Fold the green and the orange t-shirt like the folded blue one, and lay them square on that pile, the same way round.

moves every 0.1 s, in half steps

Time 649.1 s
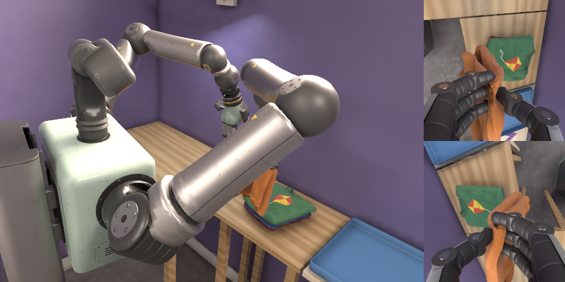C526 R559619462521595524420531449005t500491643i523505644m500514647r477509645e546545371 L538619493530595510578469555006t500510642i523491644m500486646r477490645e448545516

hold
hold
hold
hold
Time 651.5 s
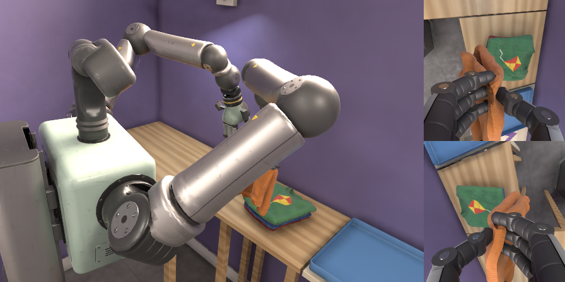C526 R559619463521595525420531449005t500491643i523505644m500514647r477509645e546545371 L539619493530595510578469555006t500510642i523491644m500486646r477490645e449545516

R516500510501500497500 L515500513501500497500
R523500515503502496500 L524500517503500496500
R531500522503502496500 L531500522503500496500
R538502526502500495500 L538500526504500496500
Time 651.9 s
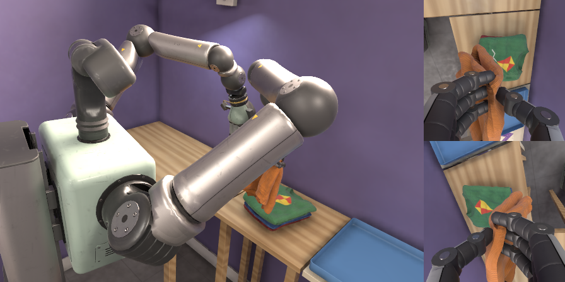C526 R566620467523594525420533450005t500491643i523505644m500514647r477509645e547546374 L545620498532594511577467555006t500510642i523491644m500486646r477490645e451547515

R544502529504500494500 L542502530504500494500
R547500532505502493500 L548502534504500494500
R554500536505502493500 L553502538505500493500
R557502538505502493500 L555502539505500493500
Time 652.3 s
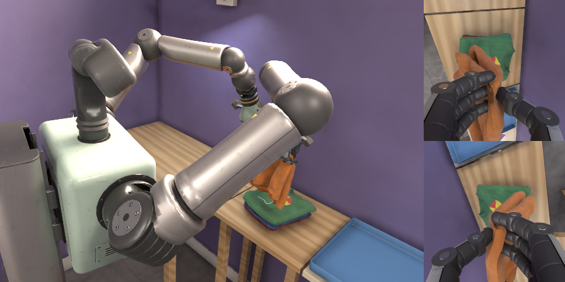C526 R577620475528592528421538452005t500491643i523505644m500514647r477509645e547549381 L556621506536592514576462553006t500510642i523491644m500486646r477490645e457549514

R557504538504502494500e498514541 L558504540505500493500e535514485
R558502540505502493500e496514545 L559504542504500491500e537516484
R558502540504502491500 L559504542504498491500
R560504539504502491500 L559504542504498491500
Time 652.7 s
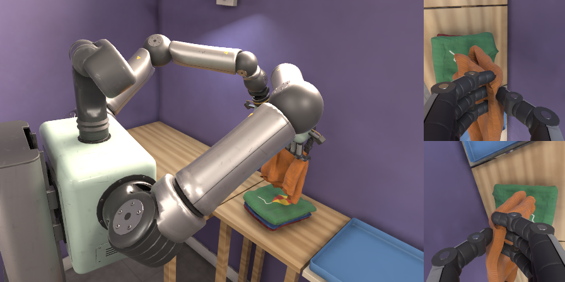C526 R590622485533590530423543454005t500491643i523505644m500514647r477509645e546552390 L570622515541590517573457553006t500510642i523491644m500486646r477490645e465552511

R560504539505502493500 L559504542505500493500
R557504538505500493500 L555504539505500493500
R554504536504500491500 L554504536505500493500
R548504534505502493500 L548506534505500493500
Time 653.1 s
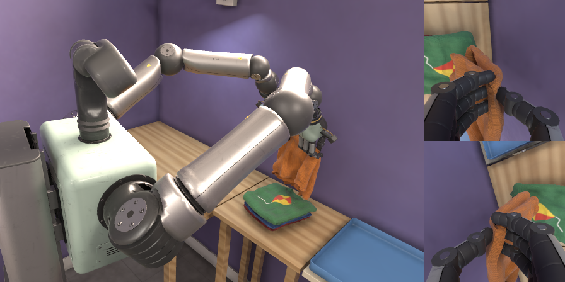C526 R603623494537587533424548456005t500491643i523505644m500514647r477509645e546558400 L583623525545587520571452551006t500510642i523491644m500486646r477490645e474558507

R544504529504502494500 L545506531505500493500
R538506528504502494500 L538506528504500494500
R531506522504500494500 L533506521502500495500
R524506517 L525506519503500496500
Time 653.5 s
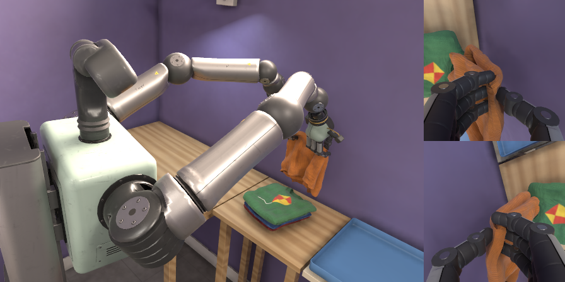C526 R612625500540585534426552457005t500491643i523505644m500514647r477509645e544564408 L592625531548585521570449550006t500510642i523491644m500486646r477490645e481564503

R519506511503500496500 L517508512503500496500
R510508506 L509508504
R500512500 L501512502
R494516496 L495516498
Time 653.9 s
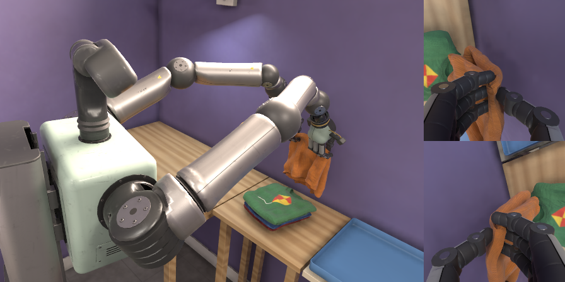C526 R614628501541584535426553458005t500491643i523505644m500514647r477509645e544567411 L594628532549585522569447550006t500510642i523491644m500486646r477490645e483567502

R492520493 L491520496
R491526491 L490524494
R488528490 L487528493
R487528491 L485530492
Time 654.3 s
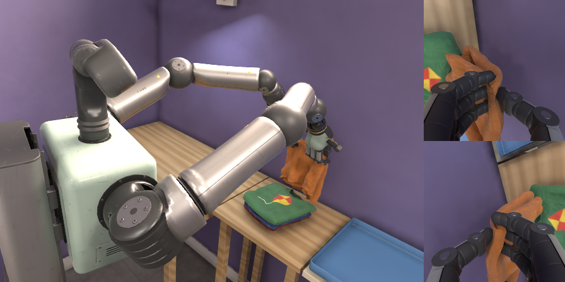C526 R612634500541584535427553458005t500491643i523505644m500514647r477509645e547568408 L592634531549584522569447550006t500510642i523491644m500486646r477490645e482568506

R484528490e517518489 L482528491
R480528487502502499500 L480528487502500499500e494516523
R479530484 L478528487501500497500e488514526
R476528483503500496500 L474530484501500497500e484510526
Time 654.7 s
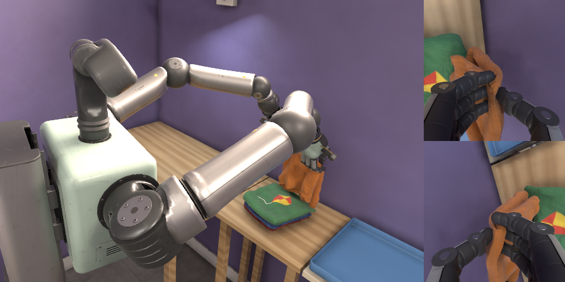C526 R608641498542584535427554459005t500491643i523505644m500514647r477509645e551569404 L589641529550584523568446549006t500510642i523491644m500486646r477490645e478569511

R473528482 L471528483503500496500
R473526482503500496500 L473526482503498496500
R471530483 L472528485503498496500
R471530483503500496500 L471530483503500496500
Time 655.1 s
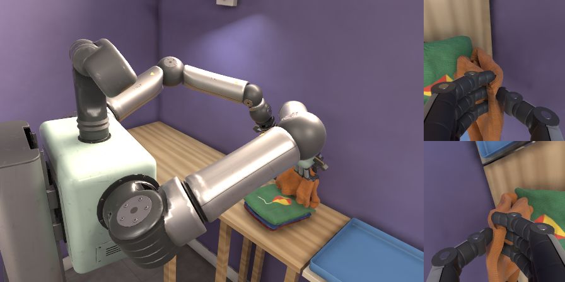C526 R603647494544582536428557460005t500491643i523505644m500514647r477509645e554570398 L583647525552582525566443549006t500510642i523491644m500486646r477490645e474570517

R469530482504500496500 L471530483502500495500
R468530480 L468530480502500495500
R470528481503502496500 L469528482503500496500
R474524484503502496500 L472524485503500496500
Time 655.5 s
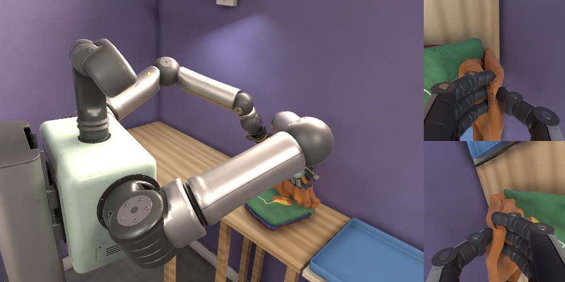C526 R597653491547580538430560462005t500491643i523505644m500514647r477509645e557571394 L577653522555579527564440547006t500510642i523491644m500486646r477490645e470572521

R478520487503500496500 L480520487
R487512491 L487512493501500497500
R493504495 L493504495
hold
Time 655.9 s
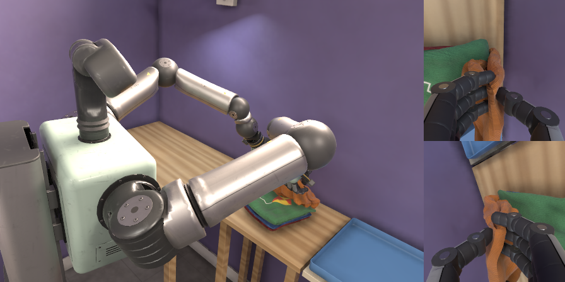C526 R595656489548579539431561462005t500491643i523505644m500514647r477509645e558572392 L575656520556578527563439547006t500510642i523491644m500486646r477490645e468573523

hold
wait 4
R494500496 L494498496
R489502492501500497500 L487500493502500499500
R482502487 L481502489501500497500
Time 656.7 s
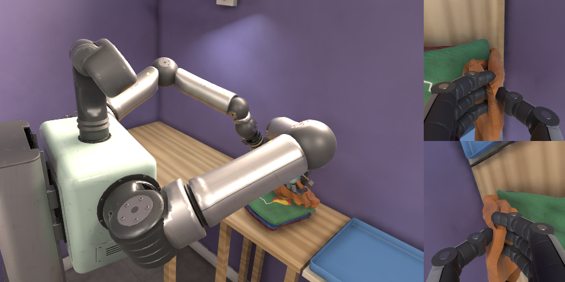C526 R594656489548578539431562462005t500491643i523505644m500514647r477509645e558572392 L574656520556578527563438547006t500510642i523491644m500486646r477490645e468572523

R476502483503500496500 L477504485503500496500
R471506483503500496500e500496496 L471506483503498496500
R470508481503502496500 L470508481503498496500
R470508481503502496500 L471508483503500496500e493496504
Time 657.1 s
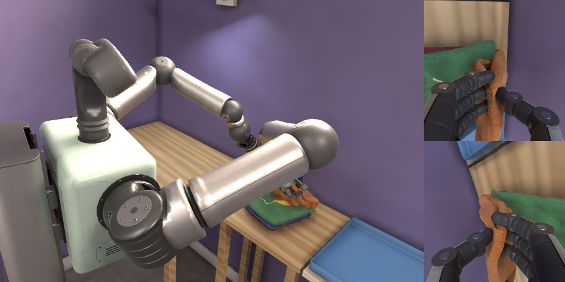C526 R589657486551576540433564463005t500491643i523505644m500514647r477509645e558570390 L569658516558576529561436546006t500510642i523491644m500486646r477490645e465572525

R473508482503500496500 L472508485503500496500
R476510483503500496500 L476508483502500495500
R479512486503500496500 L478512487
R478516487503500496500 L479516488503500496500
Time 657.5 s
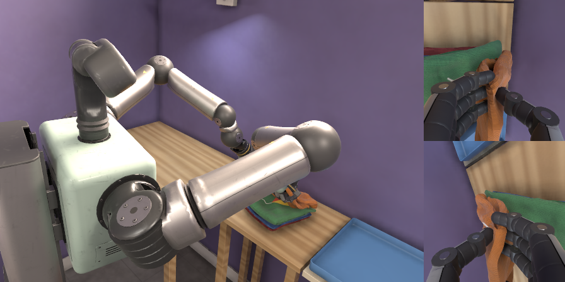C526 R584660482553574541434567465005t500491643i523505644m500514647r477509645e559571388 L564660513560574530560434545006t500510642i523491644m500486646r477490645e463572526

R479518488502500495500 L480518487504498496500
R480518487504502494500 L479518486504498494500
R480520487504502496500 L479518486504500494500
R480520487504500496500 L480520487504500494500
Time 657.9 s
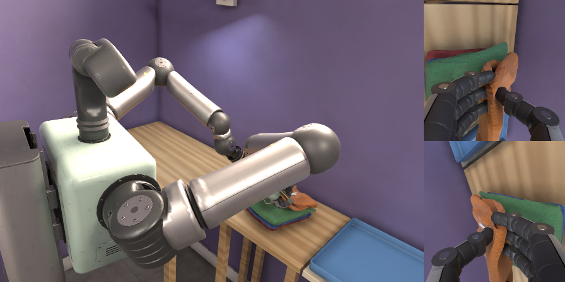C526 R580664480556571543437570467005t500491643i523505644m500514647r477509645e559573389 L560664511563571533556430544006t500510642i523491644m500486646r477490645e464574527

R483518488502500495500 L483518488
R483518488502500495500 L484518490503500496500
R483520488504500496500 L484520490504500496500
R484522490504500496500e500512513 L486522489504500494500
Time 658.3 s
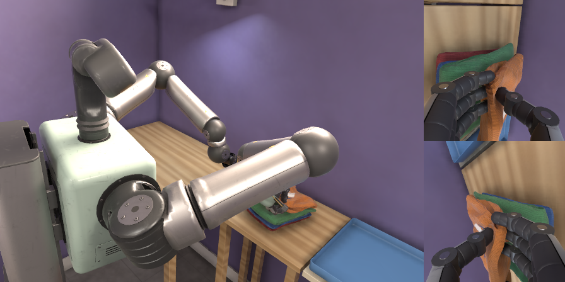C526 R576669478558568545439573468005t500491643i523505644m500514647r477509645e560575391 L557669509565568534554427542006t500510642i523491644m500486646r477490645e465577527

R487520491503502496500 L486520489
R489514492503502496500 L487516493503498496500
R492510493501500497500 L491512496
R496506496
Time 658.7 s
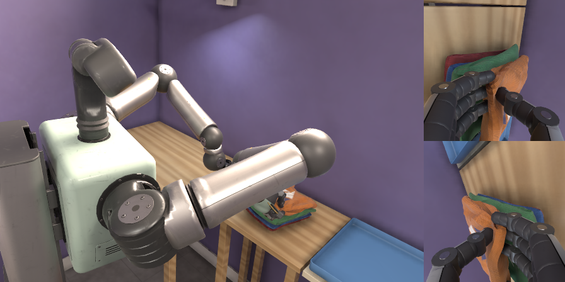C526 R574673476560566545441575470005t500491643i523505644m500514647r477509645e559577393 L554673508566566536552425541006t500510642i523491644m500486646r477490645e466579527

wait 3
L499498498
hold
L498498496
R498496496 L498498496
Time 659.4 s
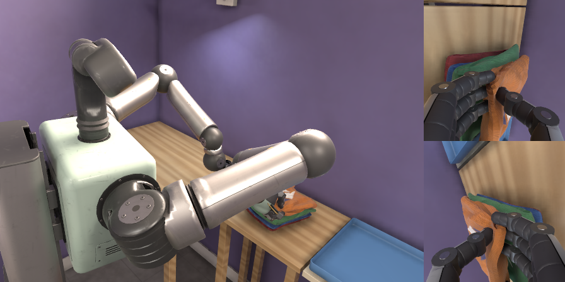C526 R574673476560566545441575470005t500491643i523505644m500514647r477509645e559577393 L555673507566566536552425541006t500510642i523491644m500486646r477490645e467579527

hold
R499498498
hold
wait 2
R496498497502500499500 L496498497501500497500
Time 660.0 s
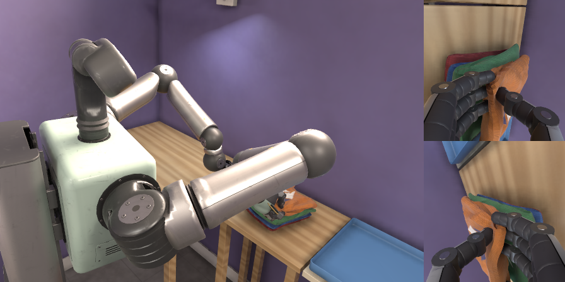C526 R575673476560566545441575470005t500491643i523505644m500514647r477509645e559577393 L555673507567565536552425541006t500510642i523491644m500486646r477490645e467579527

R494500496501500497500 L494500496e503498496
R490502494501500497500 L491502496501500497500
R488504495503500496500 L490502494
R488504495 L490504494503500496500e502514504
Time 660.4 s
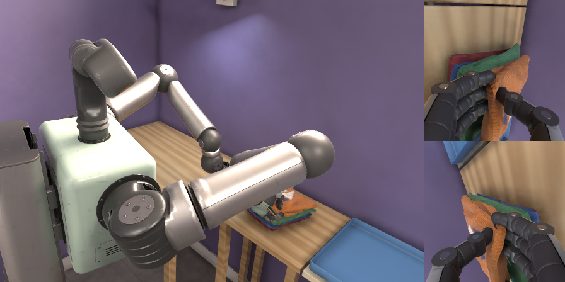C526 R573674476562564546443577471005t500491643i523505644m500514647r477509645e559578394 L553674506568564536550424541006t500509642i523491644m500486646r477490645e467579527

R489504492503500496500 L490506494e500524509
R490504494503502496500 L490506494503500496500e498524510
R491506496503502496500 L490506494503500496500e498526510
R491508496503500496500 L490506494503500496500
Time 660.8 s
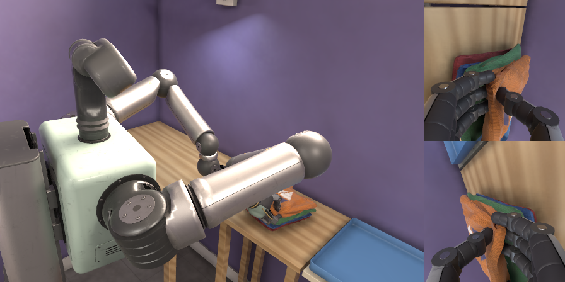C526 R571675475564561547445579473005t500491643i523505644m500514647r477509645e559579396 L551676505569561538548422539006t500509642i523491644m500486646r477490645e467584529

R492508493 L493506495
R495504494501500497500 L496506496501500497500
R496502496 L496504496
hold
